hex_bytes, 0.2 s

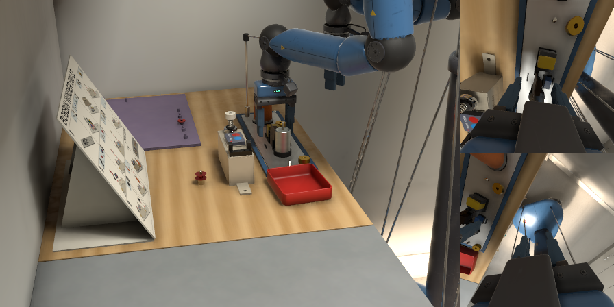R 257 527 1617, 0 100 0, 60 0 80, 36. L 94 605 1497, 0 100 0, 99 0 17, 63. Base. Camera 1480, -1 41 91, 100 3 0

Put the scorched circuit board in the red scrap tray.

8008008008008008009CE8037FD81A7F67F87FF607800800800
